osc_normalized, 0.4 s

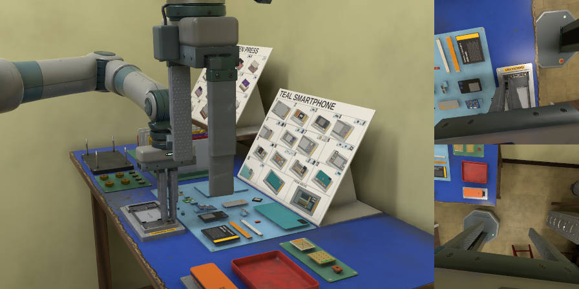R 389 -349 1118, 0 0 -100, 0 -100 0, 128. L 484 190 836, 0 0 -100, -100 -7 0, 9. Base. Camera 219 -871 1285, 33 91 -25, 94 -35 -2

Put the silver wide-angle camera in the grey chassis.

[0.000, 0.000, 0.000, 0.000, 0.000, 0.000, -1.00, -0.004, 0.006, -0.018, 0.012, -0.007, 0.014, 0.88, 0.000, 0.000, 0.000]
